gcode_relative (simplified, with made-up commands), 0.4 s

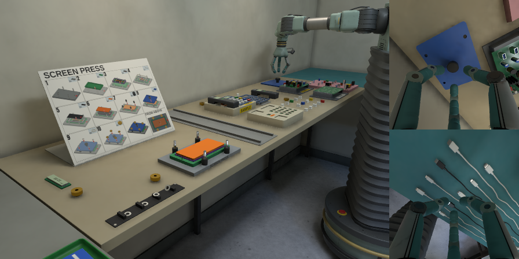R 542 -211 920, 0 0 -100, -24 -97 0, 25, tips 0 -20 147, 18 10 147, -18 10 146. L 468 589 886, 0 0 -100, -42 -91 0, 43, tips 0 29 147, 26 -15 147, -26 -15 147. Base. Camera -1679 560 1229, 91 25 -34, 27 -96 0

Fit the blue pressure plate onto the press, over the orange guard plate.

T1 G91 G1 X0.0 Y0.0 Z0.0 A0.0 B0.0 C0.0 S25.2
T2 G91 G1 X-0.4 Y0.0 Z-1.8 A0.0 B0.3 C0.4 S43.4
